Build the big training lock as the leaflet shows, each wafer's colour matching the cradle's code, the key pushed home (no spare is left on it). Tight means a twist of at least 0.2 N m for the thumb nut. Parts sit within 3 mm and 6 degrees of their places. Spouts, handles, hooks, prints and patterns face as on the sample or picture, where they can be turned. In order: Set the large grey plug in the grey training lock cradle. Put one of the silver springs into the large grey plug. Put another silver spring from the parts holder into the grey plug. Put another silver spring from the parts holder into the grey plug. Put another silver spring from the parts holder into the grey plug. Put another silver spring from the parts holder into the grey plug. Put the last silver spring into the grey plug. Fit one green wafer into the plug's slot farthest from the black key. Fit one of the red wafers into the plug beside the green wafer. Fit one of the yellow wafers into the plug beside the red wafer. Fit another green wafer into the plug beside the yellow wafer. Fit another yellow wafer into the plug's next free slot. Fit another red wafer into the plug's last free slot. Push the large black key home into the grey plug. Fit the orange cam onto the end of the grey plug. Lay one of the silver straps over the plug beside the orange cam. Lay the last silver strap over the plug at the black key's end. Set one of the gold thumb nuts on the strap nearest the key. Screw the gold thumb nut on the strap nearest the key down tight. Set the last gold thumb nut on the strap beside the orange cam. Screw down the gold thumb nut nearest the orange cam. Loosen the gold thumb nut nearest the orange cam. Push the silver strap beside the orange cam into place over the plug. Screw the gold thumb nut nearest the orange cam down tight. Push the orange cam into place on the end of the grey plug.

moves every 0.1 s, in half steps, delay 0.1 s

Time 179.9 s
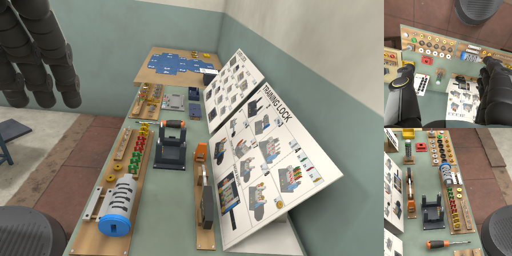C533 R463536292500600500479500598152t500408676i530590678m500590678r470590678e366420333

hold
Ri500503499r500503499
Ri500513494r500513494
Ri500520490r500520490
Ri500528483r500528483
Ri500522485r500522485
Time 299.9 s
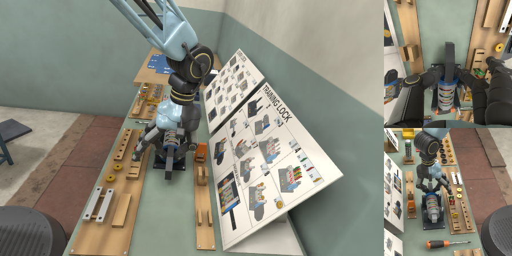C533 R497606374492600500400492497011t500482675i530595676m500517677r470595676e428466323

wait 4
R498500501
R499500498
R499498498
R501498497
hold
hold
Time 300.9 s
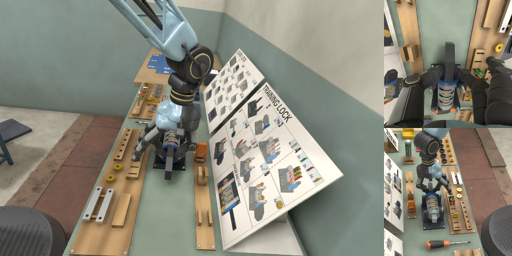C533 R497606374492600500400492497011t500482675i530595676m500517678r470595676e428466322

hold
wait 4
R500500500t500511496m500483493
Rt500499500m500499500
Rm500501500
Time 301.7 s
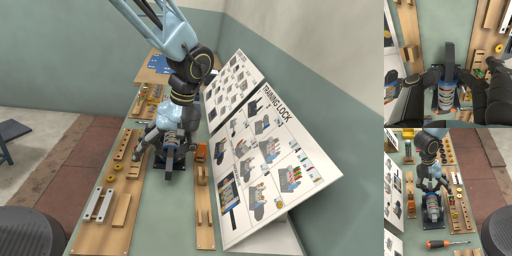C533 R498606374492600500400492497012t500482675i530595676m500518678r470595676e428466322

hold
Rt500500499
Rt500499500m500500499
Rt500495500i500502499m500504500r500502499
Rt500492500i500515492m500506500r500515492
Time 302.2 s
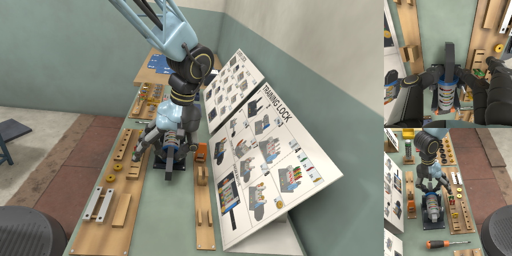C533 R498606374492600500400492497018t500479676i530595676m500520678r470595676e428466322

Ri500517491r500517491
Rt500496500i500516490m500502500r500516490
R500494500t500499500i500514490r500515489
R498482501i500512490r500513490
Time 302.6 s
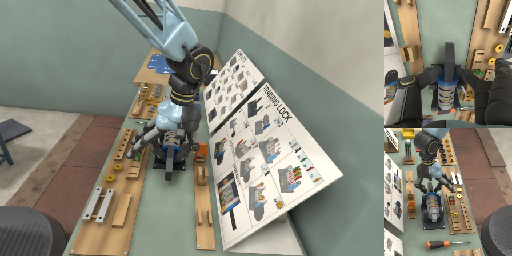C533 R498605374492600500400492497029t500473676i530617664m500525678r470617663e428466322

R498468501500504500500i500510492r500509493
R499458498500510500500r500505496
R502454499500524500500
R503452501500542500500t500503499i500499501m500495498r500500501
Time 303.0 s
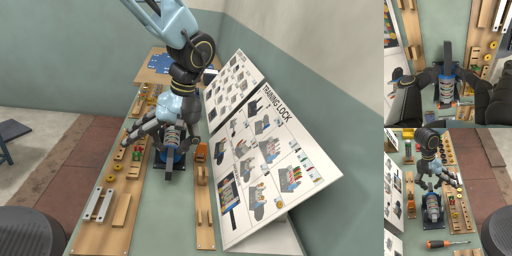C533 R497598374492600501401492506029t500473676i530624657m500525678r470624657e424461323

R511460508500556500500t500501500i500500499m500499500r500501499
R524478519500564500500t500501500i500500499m500498500r500499500
R540496528500570500500t500505499i500496503m500492498r500498502
R552510538499576498500t500500501i500501499m500500501r500503498
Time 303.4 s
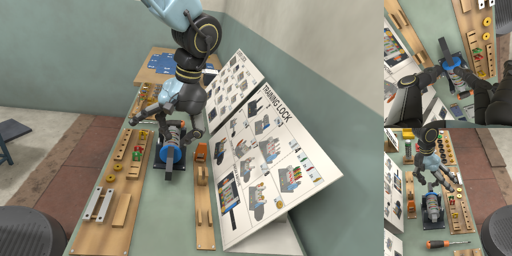C533 R503592377493600505414492551023t500475675i530623658m500521677r470620661e423457329

R558516541499578498500t500501500i500501500m500499500r500504496
R562516544500580500500t500499501i500503498m500504502
R557514540500576500500r500503497
R551514536499568498500r500505496
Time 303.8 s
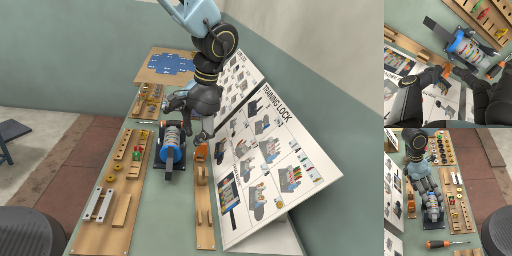C533 R516596386496600507458492591023t500475676i530625657m500522678r470621661e430462342

R538516529499558498500m500501500
R523522517499548498500r500503497
R512526505499534498500
R504524503499518498500
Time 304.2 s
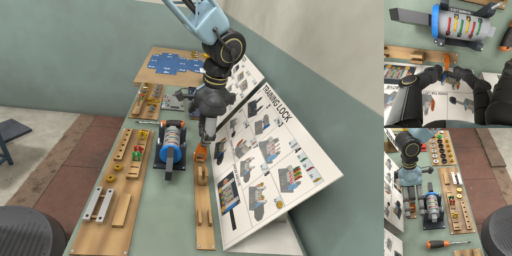C533 R522601391499600507496493600024t500475676i530625657m500522678r470625657e434466350

R500520500
hold
hold
hold
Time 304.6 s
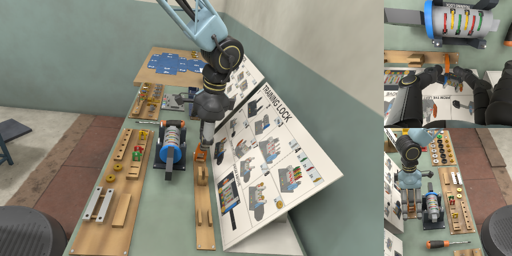C533 R522603391500600507497493600024t500475676i530625657m500523678r470625657e434467351

hold
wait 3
R500508500
R500514500
R502518499
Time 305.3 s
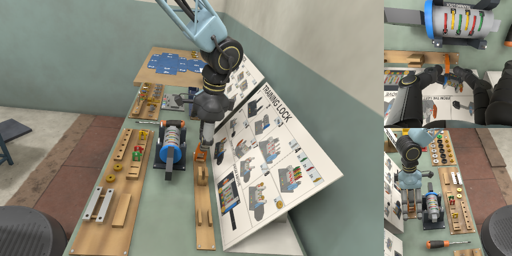C533 R522605391500600507497493600024t500475676i530625657m500523678r470625657e435468351

R502516499t500502500m500498500
R500510500t500505500m500495500
Rt500505500m500495500
Rt500505500m500495500
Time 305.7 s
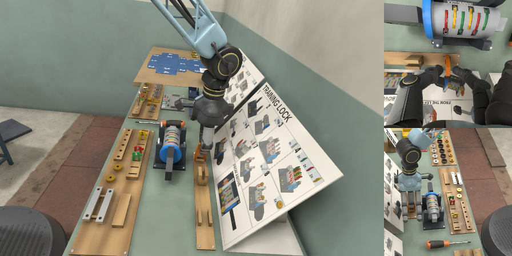C533 R522607391500600507497493600017t500478676i530625657m500519678r470625657e436469351

R500500500t500505500m500495500
Rt500505500m500495500
Rt500505500m500494500
Rt500505500m500494500
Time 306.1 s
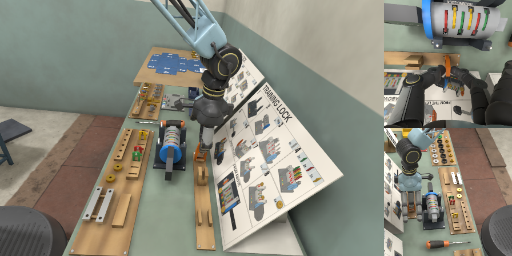C533 R522607391500600507497493600008t500483676i530625657m500514679r470625657e436469351

Rt500503499i500499501m500495498r500499501
Rt500507497i500496504m500489495r500494505
Rt500511495i500493506m500483491r500493506
Rt500511495i500491507m500483492r500492506
Rt500512495i500490508m500481492r500492506
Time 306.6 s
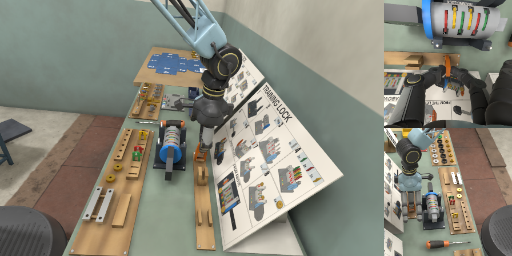C533 R522607391500600507497493600005t500485676i530619662m500512678r470619661e436469351

Ri500493505r500492506
Ri500497502r500492505
Ri500498501r500492505
R500496500i500497502r500492505
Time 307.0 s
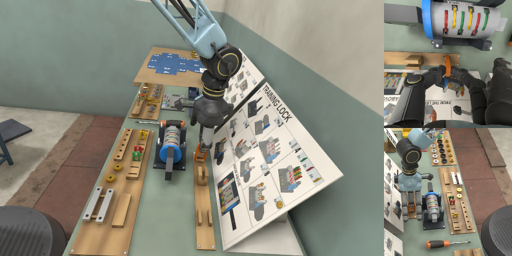C533 R522607391500600507497493600004t500485676i530609669m500512678r470609668e436469351

R500484500i500496502r500492505
R500472500i500496502r500492505
R500466500i500497502r500493504
R500462500i500495502
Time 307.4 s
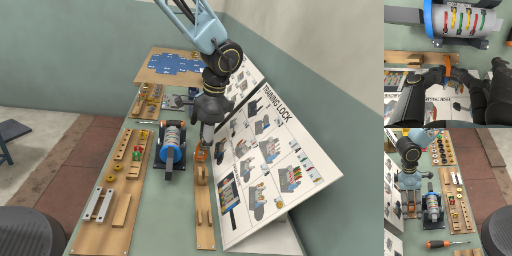C533 R522603391500600507497493600004t500485676i530604672m500512678r470600674e434466351

R496442502
R492424506
R475430525i500496502
R459448547i500495502
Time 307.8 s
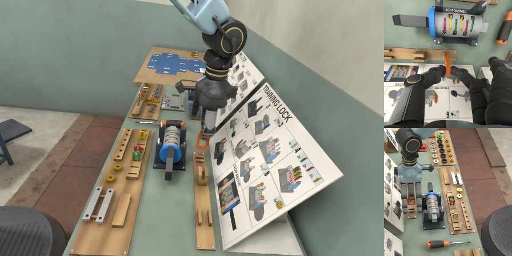C533 R520588393500600507497493600004t500485676i530599674m500512678r470597676e428458351

R442466565
R431476575
R429484579e469468530
R430490576
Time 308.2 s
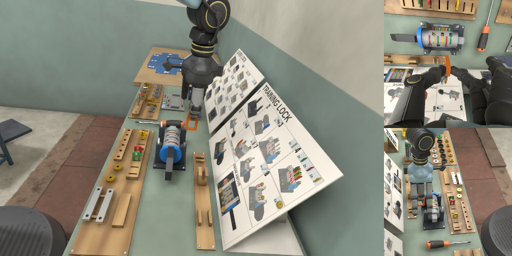C533 R508583407500600507496493600004t500485676i530595676m500512678r470597676e420450358

R442510561
R460536544
R479564525
R491580509
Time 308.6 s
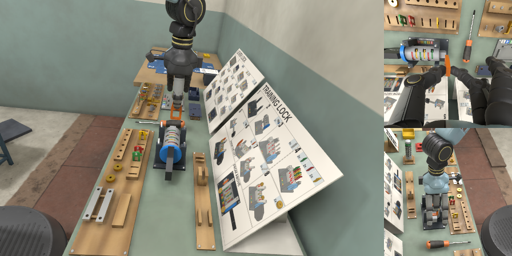C533 R497587418500600506497494600004t500485676i530595676m500512678r470597676e420449364

R499566503
R502542499
R499518498500500500500
hold
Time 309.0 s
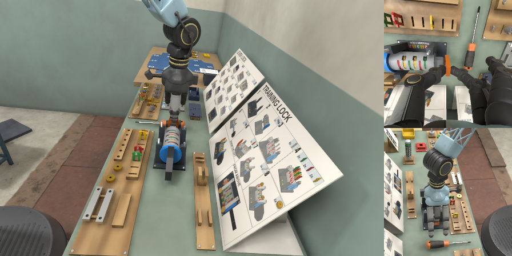C533 R496600419500600506497494600004t500485676i530595676m500512678r470597676e424454365

R500500500
hold
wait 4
R500500496501500502500
R502498490504498503500
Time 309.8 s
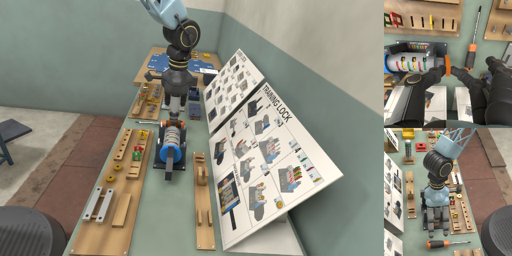C533 R496600419499600506497494600004t500485676i530595676m500512678r470597676e425455365

R502498487
R501500486
R501500488
R501500488
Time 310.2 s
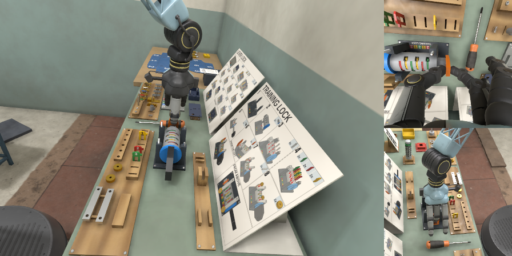C533 R496600416498600508496492600004t500485676i530595676m500512678r470597676e425455362

hold
hold
hold
R499498498
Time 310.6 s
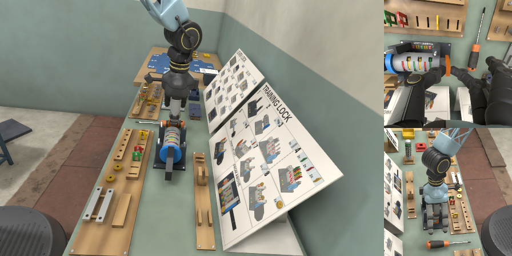C533 R496600415498600508496492600004t500485676i530595676m500512678r470597676e425455361

hold
hold
R500500500
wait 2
R500500496
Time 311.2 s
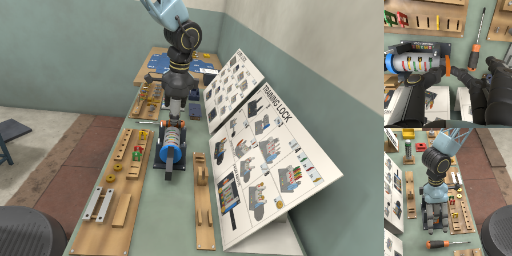C533 R496600415498600508496492600004t500485676i530595676m500512678r470597676e425455361

R500500491
R500500487
R501500488
hold
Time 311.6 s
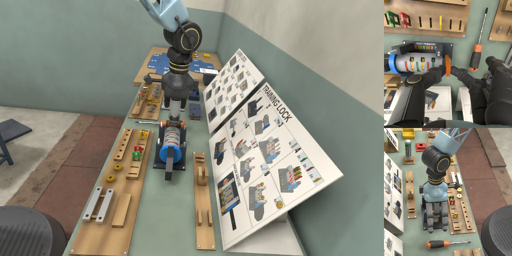C533 R496600413498600508496492600004t500485676i530595676m500512678r470597676e425454360

hold
hold
R499498498
hold
hold
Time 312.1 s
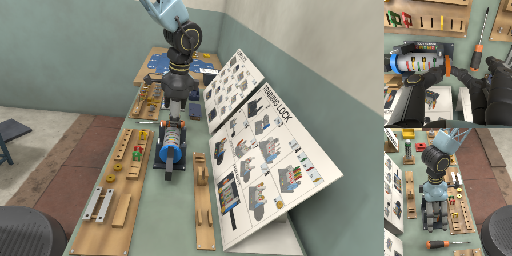C533 R496600413498600508496492600004t500485676i530595676m500512678r470597676e424454360

hold
R500500500t500506498m500490496
Rt500499500m500499500
Rm500501500
hold
Rt500499500m500501500
hold
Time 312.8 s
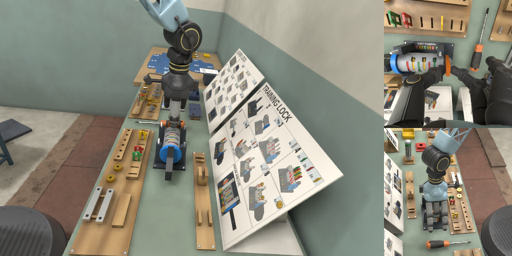C533 R496600413498600508496492600008t500483676i530595676m500514679r470597676e424454360

Rt500495499i500502499m500505499r500502499
Rt500494499i500515492m500507499r500514492
Rt500495500i500520489m500506500r500520487
Ri500520488m500503500r500520486
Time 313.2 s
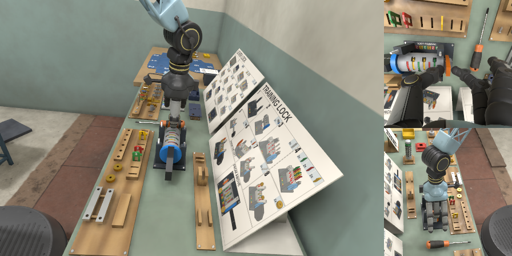C533 R496600413498600508496492600019t500478676i530607670m500520678r470608670e424454360

R500492500t500499500i500516489r500514489
R500480500i500511492r500509493
R499468498500504500500t500497500m500503500
R499460498500512500500t500494500i500503498m500505500r500503498
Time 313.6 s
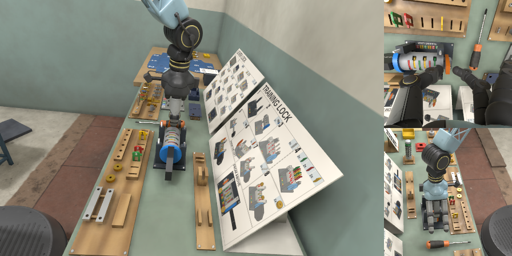C533 R496596412499600508497492600021t500477676i530622659m500521678r470623658e423452360

R490466490498520501500t500495500i500503497r500501499
R479484473498526501500i500502498
R467500454498536501500
R453506437498548501500r500504497
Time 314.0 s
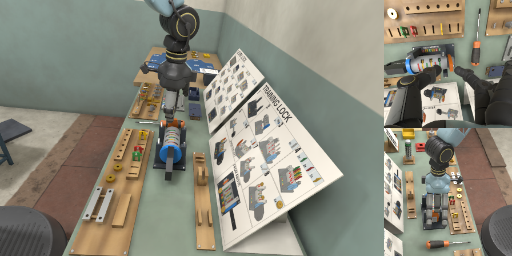C533 R492592407500600507517493598030t500472676i530625657m500526678r470621660e417446360

R442506425496556500500
R436506419496560500500r500503497
R438506418496560502500
R438508418497560504500
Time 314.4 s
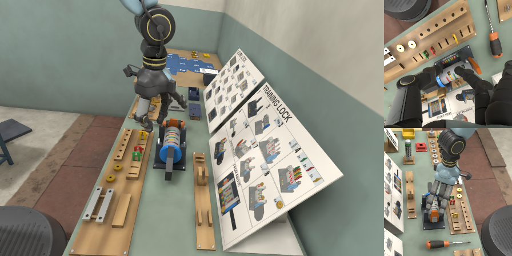C533 R479594390502600504558495581031t500472676i530625657m500526678r470625657e406437359

R438508418496562505500
R437508416496562505500
R439508419496560505500
R442510422497560504500
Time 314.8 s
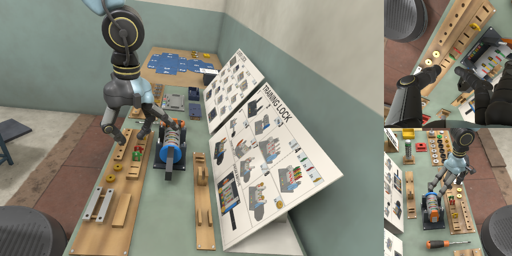C533 R465595371501600501589499546031t500472676i530625657m500526678r470625657e398432358

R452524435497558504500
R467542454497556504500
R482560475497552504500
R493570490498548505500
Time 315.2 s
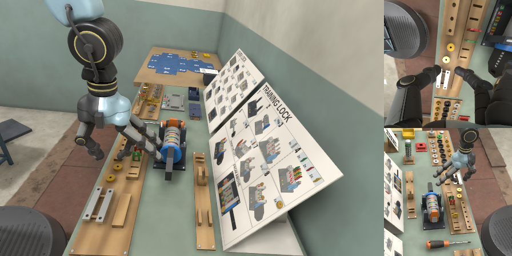C533 R457604361499600500600501504031t500472676i530625657m500526678r470625657e401434359

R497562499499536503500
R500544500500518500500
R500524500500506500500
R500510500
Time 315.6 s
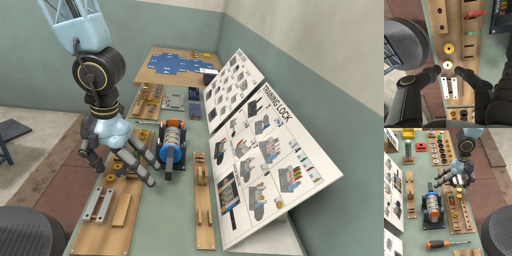C533 R457614360497600501599503486031t500472676i530625657m500526678r470625657e410440361

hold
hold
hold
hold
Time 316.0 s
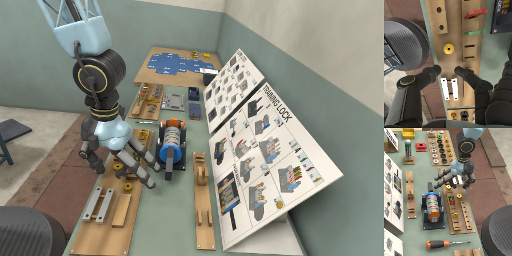C533 R457615360497600500599503486031t500472676i530625657m500526678r470625657e410440361

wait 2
R500494500
R500488500
R499486498
R499488498
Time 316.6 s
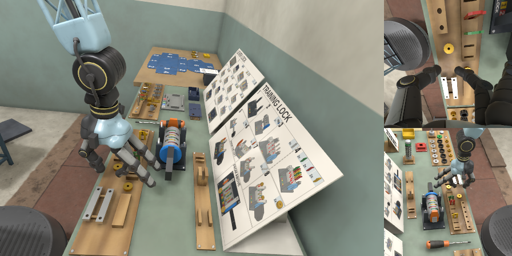C533 R457613360497600500599503486031t500472676i530625657m500526678r470625657e408439361

R500492500
hold
hold
hold
Rt500497501m500504501
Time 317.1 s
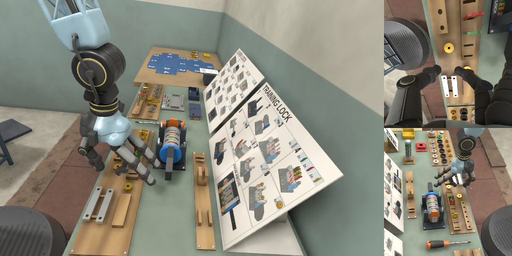C533 R457612360497600500599503486031t500472676i530625657m500526678r470625657e408438361

Rt500481506m500519505
Rt500458506m500540505
Rt500445501m500554500
Rt500453495m500542496
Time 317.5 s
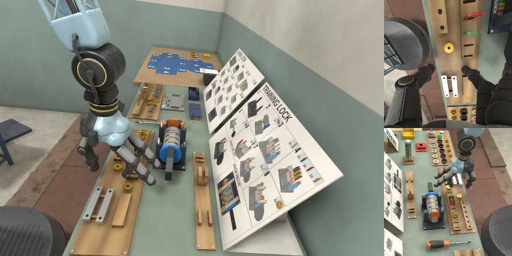C533 R457612360497600500599503486102t500438683i530625657m500563684r470625657e408438361

Rm500528494
Rt500486495m500512496
Rt500492497
hold
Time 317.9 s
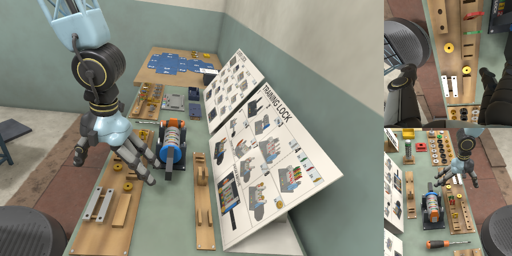C533 R457612360497600500599503486152t500410677i530625657m500590678r470625657e408438361

R499500498500502500500t500501499m500497500
R500500496500506500500t500506500m500493500
R499500494500514500500t500510500m500491500
R499500489500522500500t500510500m500490500
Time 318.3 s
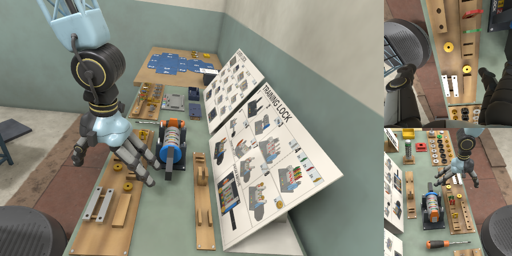C533 R457612360497600501598503481146t500414676i530625657m500583678r470625657e408438361

R496500484499532498500t500510500m500490500
R495500478499542498500t500508500m500489500
R495500473499548498500t500507499m500489499
R496500471499552498500t500506499m500489499
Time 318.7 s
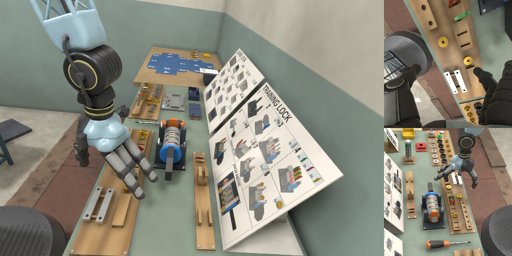C533 R456612355499600501588502452122t500425677i530625657m500569678r470625657e407438362

R494500472499554498500t500506499m500496500
R494500472499554498500t500507500m500496501
R494502472499554498500m500498500
R493502470498556501500t500499500i500498501m500492500r500498501
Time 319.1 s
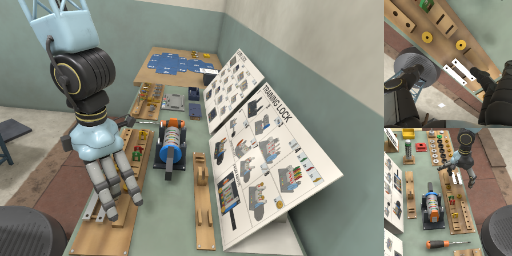C533 R455612349500600501561500421108t500431676i530625657m500563678r470625657e407438363

R495500469498554501500t500498500i500500499m500499500r500500501
R496500471497552499500t500502500i500501499
R494502472497550499500t500502500m500501500
R495502478499544498500t500506500i500499501m500493500r500498502
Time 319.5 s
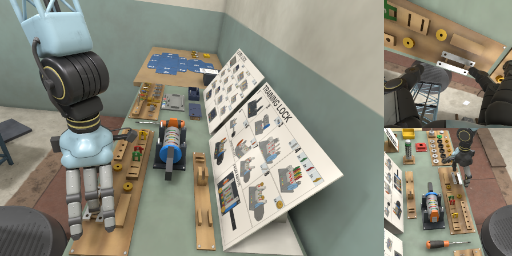C533 R454612342500600499524499403106t500432676i530625656m500561678r470624657e408439365

R496502484500534500500t500503500i500500501m500501500r500501500
R497504486498524501500t500503500
R500508491498514501500
R500510496500506500500
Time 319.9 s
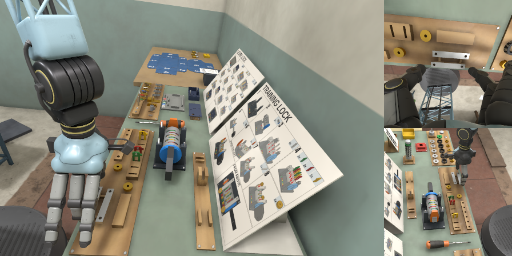C533 R453613339500600499504499400103t500435676i530625657m500561678r470625657e409440366

R499508498500502500500
hold
hold
hold
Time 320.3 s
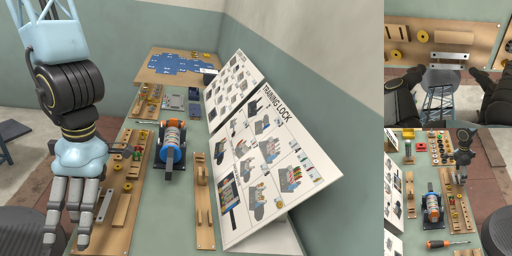C533 R453614339500600499503499400103t500435676i530625657m500562678r470625657e410441366

hold
hold
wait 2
R500510500
R498520501498500501500
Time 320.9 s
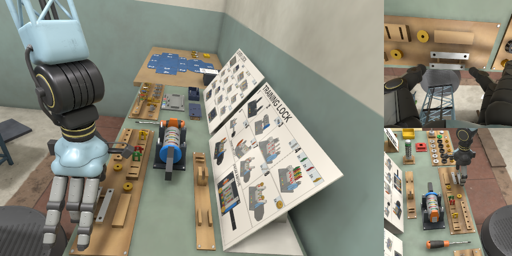C533 R453615339500600499503499400103t500435676i530625657m500562678r470625657e411441366

R498524501
R500520500t500502500m500499500
R500512500t500505500m500495500
R500506500t500508500m500492500
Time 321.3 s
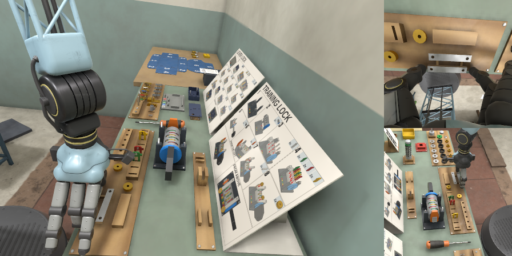C533 R453619339499600498503498400101t500437676i530625657m500561678r470625657e414444366

Rt500511500m500490500
Rt500502500i500499501m500497500r500499501
Rt500504500i500495504m500490500r500495504
Rt500509500i500493506m500482499r500493506
